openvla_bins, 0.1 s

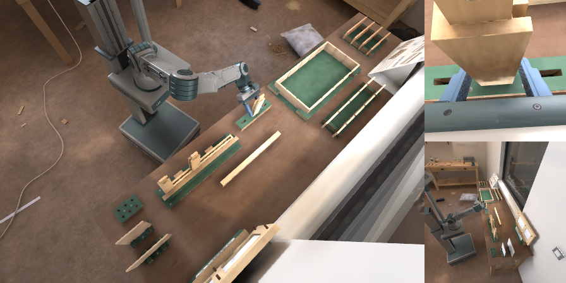R 221 -159 1141, 44 77 46, -75 60 -30, 60. Base. Camera 1041, 5 -39 -92

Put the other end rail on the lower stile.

128 128 128 128 128 128 45 128 128 128
